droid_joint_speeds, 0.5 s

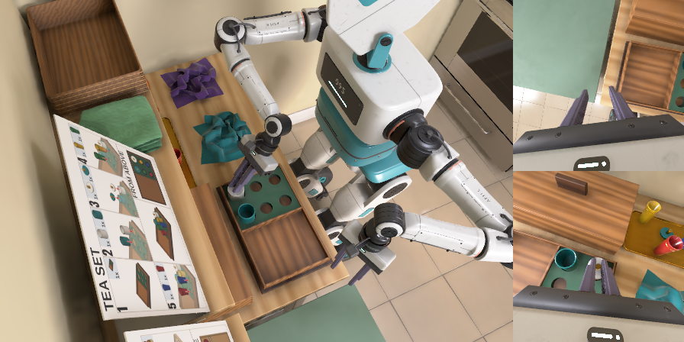R joints 95 11 -108 112 -128 75 -80, 473 28 90, 56 10 -82, 18 -98 0, 13. L joints 94 103 -84 139 -96 88 -125, 314 412 159, 24 9 -97, 34 -94 0, 50. Torso joints 287. Base. Camera 674 583 1230, -22 -44 -87, -92 40 3

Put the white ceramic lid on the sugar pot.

[0.01, 0.00, 0.00, 0.01, 0.00, 0.01, 0.01, 0.78, 0.00, 0.00, 0.00, 0.00, 0.00, 0.00, 0.00, 0.61, 0.000, 0.000, 0.000, 0.000]
